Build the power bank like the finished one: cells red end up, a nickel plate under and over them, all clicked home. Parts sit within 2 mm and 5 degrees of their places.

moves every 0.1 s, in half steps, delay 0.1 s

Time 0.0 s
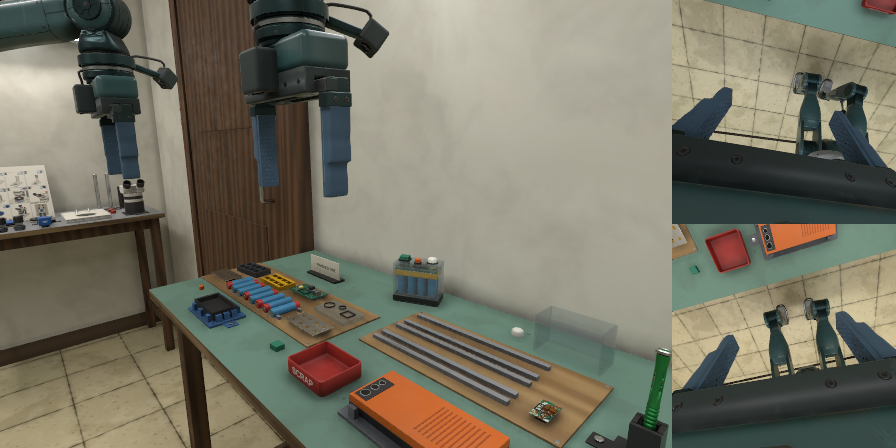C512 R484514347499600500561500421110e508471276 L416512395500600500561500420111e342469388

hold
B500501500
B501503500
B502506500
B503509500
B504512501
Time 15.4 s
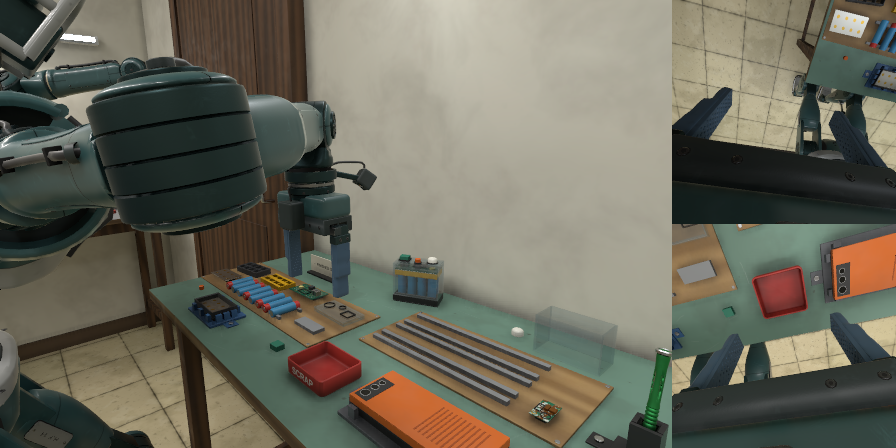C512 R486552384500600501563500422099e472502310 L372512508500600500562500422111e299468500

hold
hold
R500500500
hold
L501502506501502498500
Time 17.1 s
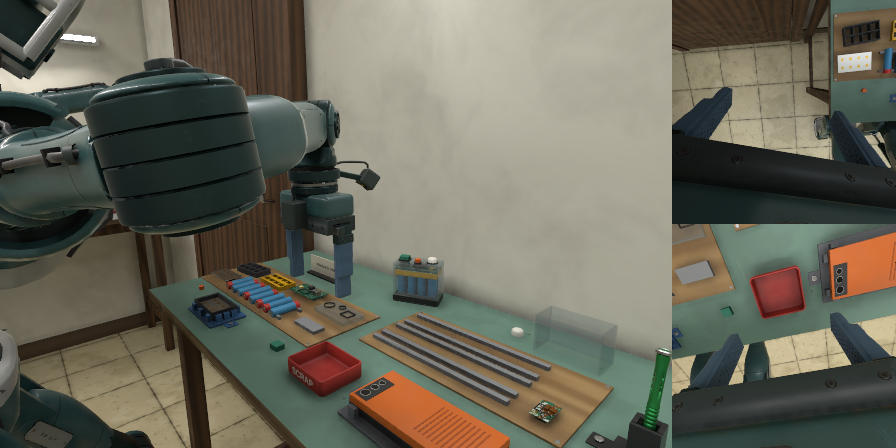C512 R486552384500600500563501422099e472502310 L376521526528593523535512407111e289481499

L536518529534542486500e487546507
L545512524538546484500e492548509
L554508515543548485500e496550512
L565502506547552486500e505550517
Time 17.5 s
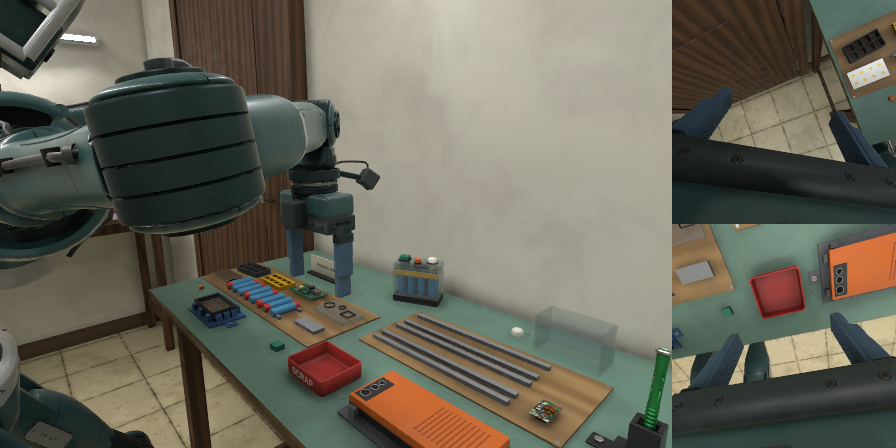C512 R486552384500600500563501422099e472502310 L385524531547581534508535407111e286491501

L573498492550556486500e511550519
L580488477555558485500e515544520
L589476463562562483500e520540523
L600450462573562476500e531538528
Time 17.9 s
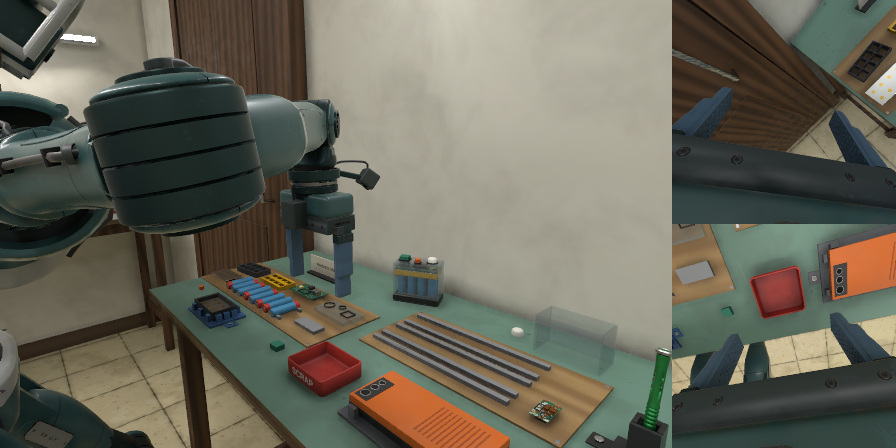C512 R486552384500600500563500422099e472502310 L401522528570560537478569431111e288501505

L607414476583558467500e539536531
L602390482589552459500e545532534
Re499496502 L591382473592548456500e547522530
L577388452595546458500e550516530
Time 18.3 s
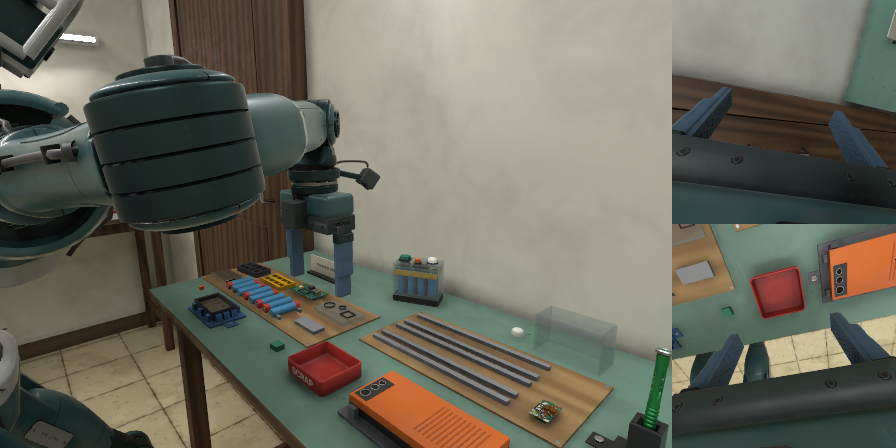C512 R486552384500600500563500422099e472502310 L422503522595517527484598494111e296509511

L566400427601546461500e551512529
L555422406604546463500e553508527
L543448389604546466500
L532476377605546469500
